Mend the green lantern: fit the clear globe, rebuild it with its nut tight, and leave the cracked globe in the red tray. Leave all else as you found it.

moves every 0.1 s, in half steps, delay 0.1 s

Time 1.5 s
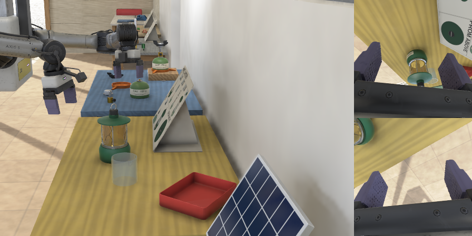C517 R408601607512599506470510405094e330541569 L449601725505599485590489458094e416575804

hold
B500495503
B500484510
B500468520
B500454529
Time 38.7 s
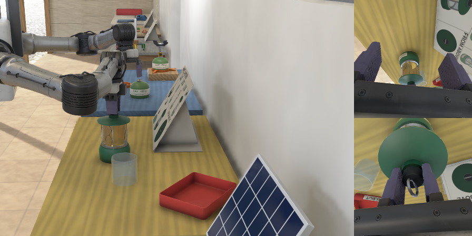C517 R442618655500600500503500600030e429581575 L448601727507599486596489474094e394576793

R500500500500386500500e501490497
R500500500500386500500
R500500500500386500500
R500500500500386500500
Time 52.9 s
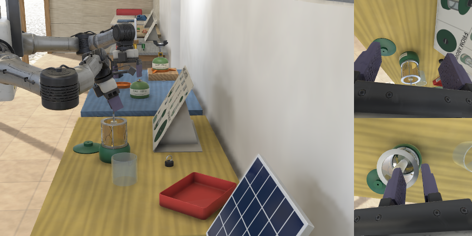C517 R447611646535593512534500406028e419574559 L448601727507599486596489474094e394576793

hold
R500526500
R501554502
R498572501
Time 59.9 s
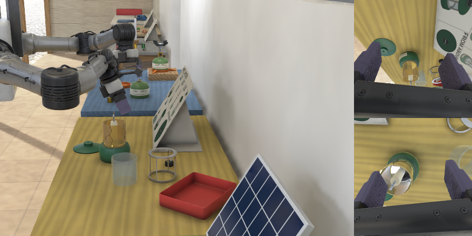C517 R451611646537593510527500404094e420574561 L448601727507599486596489474094e394576793

R467498541500492500500
R484500519
hold
hold
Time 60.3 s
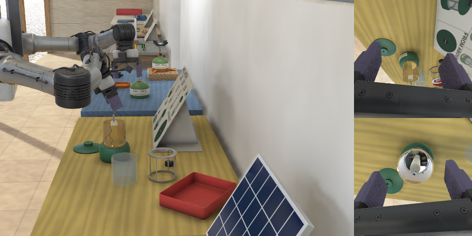C517 R443611655536593512533500406094e426575568 L448601727507599487596489474094e394576793

hold
R500528500
R500558500
R500578500
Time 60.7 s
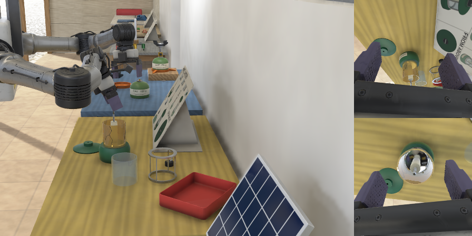C517 R443613655536593512533500406094e426576568 L448601727507599486596489474094e394576793

R500580500
R500568500
R499546498
R499522498
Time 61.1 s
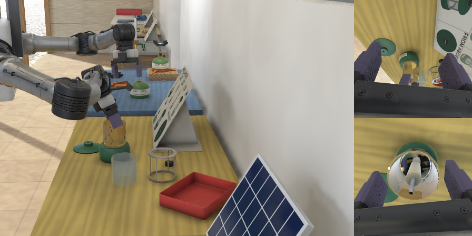C517 R443629655535593512533500405094e424584568 L448601727507599486596489474094e394576793

R500508500
hold
R500500500500500500485
hold
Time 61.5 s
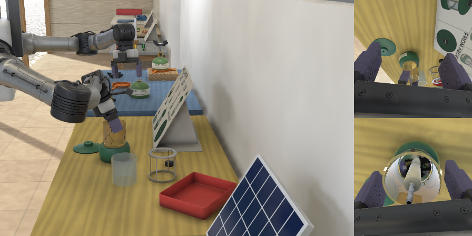C517 R443632655536593512533500405094e424585568 L448601727507599486596489474094e394576793

hold
hold
hold
hold
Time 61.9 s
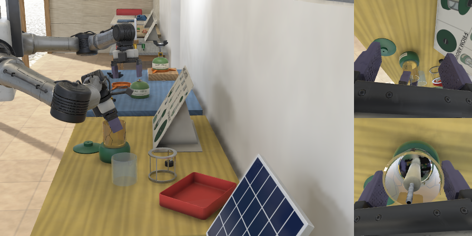C517 R443632655536593512533500405083e424585568 L448601727507599486596489474094e394576793

R500494500500500500493
R500472500500500500504
R500446500
R502428499
R502418499
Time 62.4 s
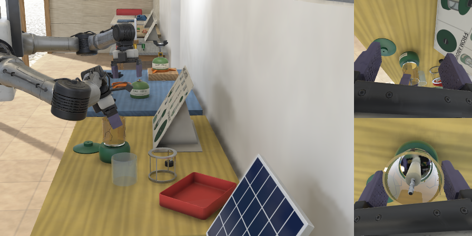C517 R443626655536593512533500405083e424583568 L448601727507599486596489474094e394576793

R505406497500506500500e509446504
R508394493500512500500
R518392480500516500500
R528398465500516500500
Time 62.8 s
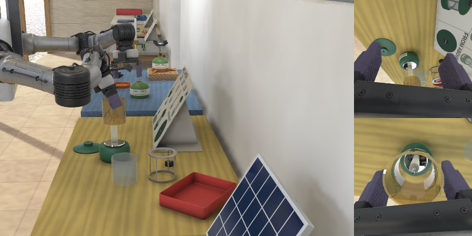C517 R444607654536593511529500404083e426572568 L448601727507599486596489474094e394576793

R545424443500516500500
R559454427500516500500
R569492416500516500500
R571518413500516500500
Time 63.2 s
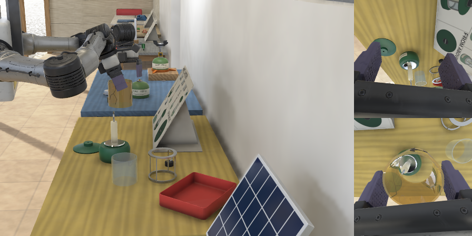C517 R452591643537593507517500402083e421565562 L448601727508599486596489474094e394576793

R571536413500516500500
R568542415500516500500
R569544414499516498500
R569544414499516498500e475504478
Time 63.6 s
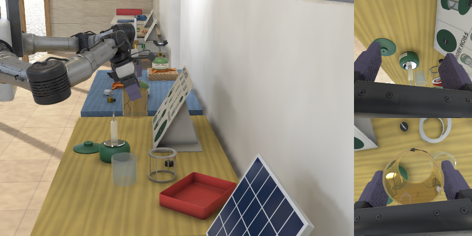C517 R467596625537593503506501400083e413568553 L448601727507599486596489474094e394576793

R569544414499516498500
R568542415499516498500
R568542415500516500500
R568544415500516500500
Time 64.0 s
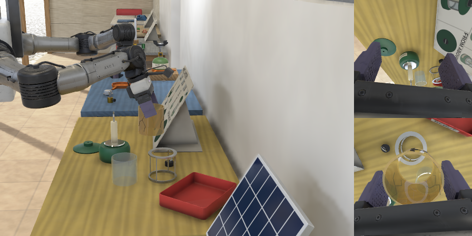C517 R481605607537593498494500400083e408570549 L448601727507599486596489474094e394577793

R569544416499516498500
R570544415499516498500
R569544416497516499500
R569546416497516499500
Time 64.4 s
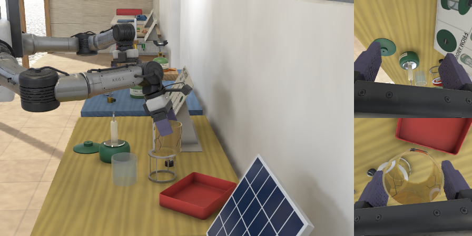C517 R494613591536593495484501401083e409573549 L448601727507599486596489474094e394576793

R567550417499514498500
R563554422499514498500
R550556439499514498500e528516530
R534554460499510498500e523512526
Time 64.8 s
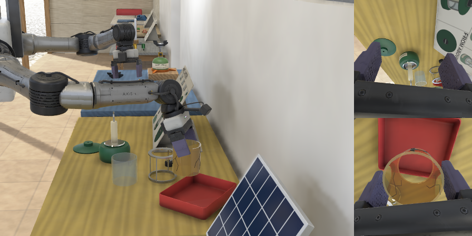C517 R509624571535593490472500404083e414577554 L448601727507599486596489474094e394576793

R518536480499506498500e515512517
Re506506506
hold
hold
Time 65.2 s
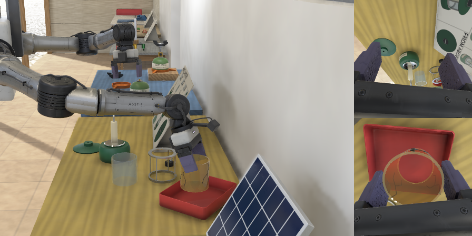C517 R513632565535593488467500406083e417579558 L448601727507599486596489474094e394576793

R501520502
R499540503
R498554504
R498552501
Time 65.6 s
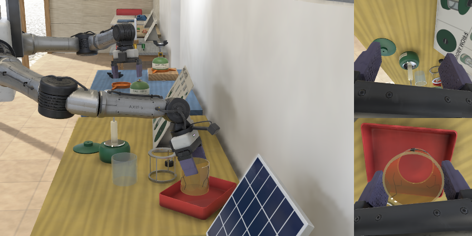C517 R514636566535593488467500406083e417580559 L448601727507599486596489474094e394576793

R500542500
R500526500501500502511
R500512500
R502504499500500500500
